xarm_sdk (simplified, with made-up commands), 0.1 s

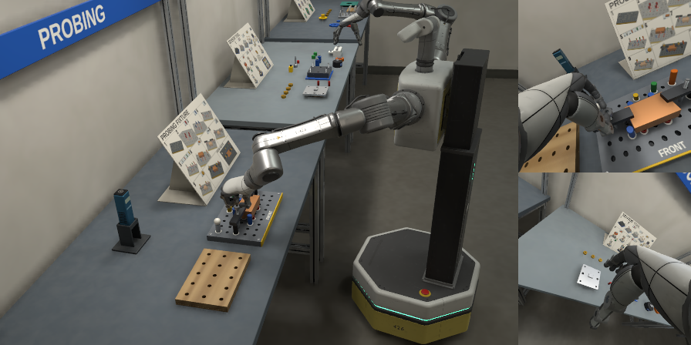R 508 -442 298, 0 0 -100, 100 0 0, 104, tips 9 -10 133, 25 112 135, 7 113 135, -11 113 131. L 438 797 106, 13 -22 -97, -96 -25 -7, 4, tips 18 -38 122, 19 -67 124, 7 -49 68, -11 -47 61. Base. Camera -311 1986 1000, 43 -76 -48, -89 -46 -5
right.set_servo_cartesian([508.4, -441.8, 298.0, -179.9, 0.0, 90.0])
right.set_gripper_position(850)
right.move_thumb(8.8, -9.9, 133.1)
right.move_index(24.9, 112.2, 134.9)
right.move_middle(6.5, 112.7, 135.3)
right.move_ring(-11.4, 113.1, 131.3)
left.set_servo_cartesian([438.3, 797.5, 106.3, -176.0, -13.9, -76.2])
left.set_gripper_position(31)
left.move_thumb(17.7, -38.2, 121.8)
left.move_index(18.7, -67.5, 124.1)
left.move_middle(6.9, -48.9, 68.0)
left.move_ring(-10.9, -46.6, 60.7)
base.move(0.0, 0.0, 0.0)

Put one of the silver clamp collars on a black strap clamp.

right.set_servo_cartesian([508.3, -442.1, 297.9, -179.9, 0.0, 90.0])
left.set_servo_cartesian([437.6, 796.7, 102.9, -176.0, -14.0, -76.2])
left.set_gripper_position(0)
left.move_thumb(17.3, -43.6, 120.4)
left.move_index(19.6, -61.7, 121.9)
left.move_middle(6.9, -48.9, 67.9)
left.move_ring(-10.8, -45.8, 61.5)
base.move(-0.1, -0.1, 0.0)
